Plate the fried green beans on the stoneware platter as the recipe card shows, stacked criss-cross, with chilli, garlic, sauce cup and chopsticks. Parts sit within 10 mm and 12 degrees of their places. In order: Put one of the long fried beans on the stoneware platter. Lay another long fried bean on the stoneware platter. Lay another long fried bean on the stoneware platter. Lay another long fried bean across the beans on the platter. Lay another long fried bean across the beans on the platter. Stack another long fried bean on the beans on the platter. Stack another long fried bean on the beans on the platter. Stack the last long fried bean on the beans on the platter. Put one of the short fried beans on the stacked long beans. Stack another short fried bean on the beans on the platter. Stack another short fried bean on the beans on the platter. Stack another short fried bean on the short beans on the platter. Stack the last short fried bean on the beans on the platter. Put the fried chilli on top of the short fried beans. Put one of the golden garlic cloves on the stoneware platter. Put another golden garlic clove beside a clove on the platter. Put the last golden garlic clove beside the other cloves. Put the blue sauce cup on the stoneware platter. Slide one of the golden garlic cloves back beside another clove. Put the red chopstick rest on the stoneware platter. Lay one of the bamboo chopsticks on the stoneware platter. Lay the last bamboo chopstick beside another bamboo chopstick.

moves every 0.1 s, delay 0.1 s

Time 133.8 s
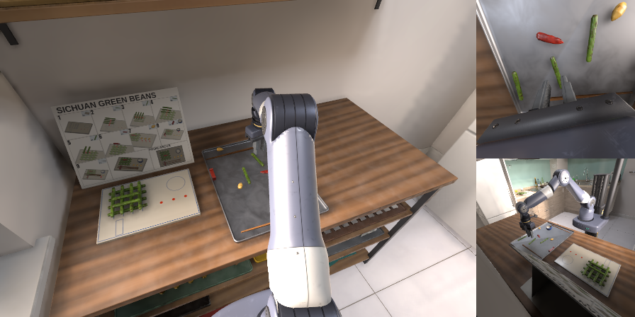C544 R523653422500600500413500450023e525563344

hold
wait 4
R499499499
hold
hold
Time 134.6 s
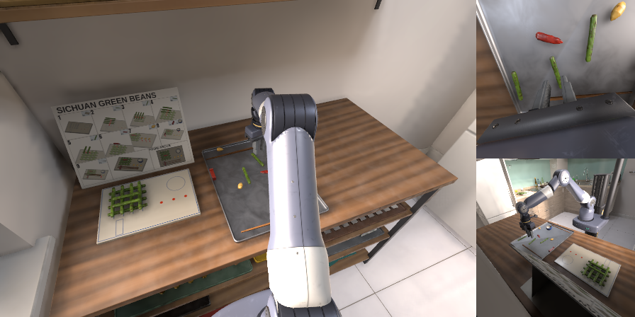C544 R523653422500600500414500450023e525563344

hold
R500510497501500500500
R499520496
R499522497
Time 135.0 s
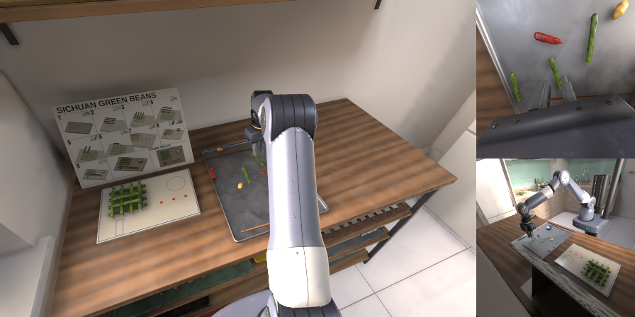C544 R522657421500600500414500450023e525563344

R500519499
R500514499
R500508499
R500503499
